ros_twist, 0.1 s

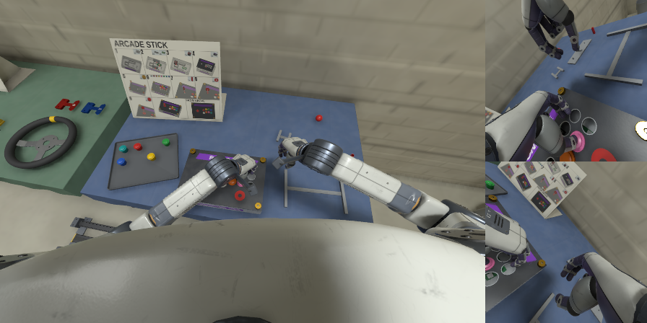R 414 -175 163, 0 0 -100, 99 15 0, 32, tips 15 23 124, 24 70 125, 6 71 125, -10 40 66, -21 39 59. L 394 -32 83, -1 0 -100, -75 66 1, 40, tips 14 -18 124, 24 -73 125, 6 -74 125, -10 -40 66, -22 -39 60. Base. Head -3 62. Camera 112 -3 730, 47 -2 -88, -5 -100 0

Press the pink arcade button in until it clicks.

right_twist: {linear: {x: 0.000, y: 0.000, z: 0.000}, angular: {x: 0.00, y: 0.00, z: 0.00}}
right_gripper: {position: 0.032}
right_thumb: {thumb_x: 0.000, thumb_y: 0.000, thumb_z: 0.000}
right_index: {index_x: 0.000, index_y: 0.000, index_z: 0.000}
right_middle: {middle_x: 0.000, middle_y: 0.000, middle_z: 0.000}
right_ring: {ring_x: 0.000, ring_y: 0.000, ring_z: 0.000}
right_little: {little_x: 0.000, little_y: 0.000, little_z: 0.000}
left_twist: {linear: {x: -0.005, y: -0.003, z: 0.005}, angular: {x: 0.00, y: 0.00, z: 0.00}}
left_gripper: {position: 0.036}
left_thumb: {thumb_x: 0.000, thumb_y: 0.000, thumb_z: 0.000}
left_index: {index_x: 0.000, index_y: 0.000, index_z: 0.000}
left_middle: {middle_x: 0.000, middle_y: 0.000, middle_z: 0.000}
left_ring: {ring_x: 0.000, ring_y: 0.000, ring_z: 0.000}
left_little: {little_x: 0.000, little_y: 0.000, little_z: 0.000}
cmd_vel: {linear: {x: 0.000, y: 0.000}, angular: {z: 0.00}}
head: {pan: 0.00, tilt: 0.00}
